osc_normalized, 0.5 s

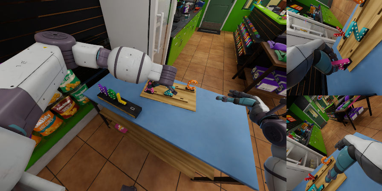R 647 -346 227, 65 67 -37, 64 -74 -20, 119, tips 21 -14 152, 30 130 154, 6 130 155. L 707 86 161, 11 56 -82, -98 18 -1, 13, tips 22 -38 153, 34 -72 154, 9 -71 155. Base. Head 14 49. Camera 206 19 625, 63 15 -76, 24 -97 0

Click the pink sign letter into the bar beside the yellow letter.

[0.000, 0.000, 0.000, 0.000, 0.000, 0.000, -1.00, 0.000, 0.000, 0.000, 0.000, 0.000, 0.000, 0.000, 0.000, 0.000, -0.558, 0.350, 0.090, -0.014, 0.000, -0.111, 0.99, 0.000, 0.000, 0.000, 0.000, 0.000, 0.000, 0.000, 0.000, 0.000, 0.000, 0.000, 0.000, 0.000, 0.000]
